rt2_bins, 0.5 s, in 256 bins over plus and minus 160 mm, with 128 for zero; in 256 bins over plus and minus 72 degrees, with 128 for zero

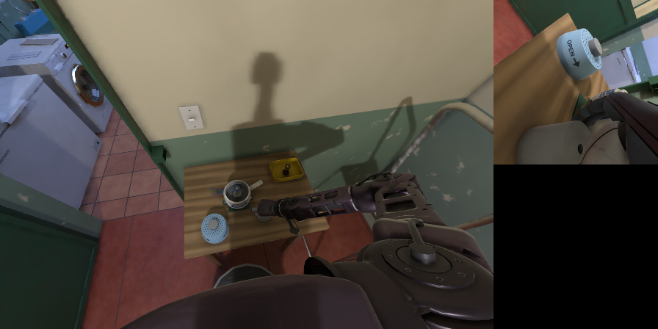R 365 -150 56, 35 -8 -93, 22 98 0, 64, tips 12 1 105, 20 77 106, 6 77 105, -8 34 56, -18 33 50. Base. Head -13 56. Camera 120 -19 795, 55 -12 -82, -22 -98 0

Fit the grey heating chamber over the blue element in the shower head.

0 128 128 128 128 128 128 97 128 132 128 128 122 128 128 121 128 128 128 128 128 128 128 128 128 128 128 128
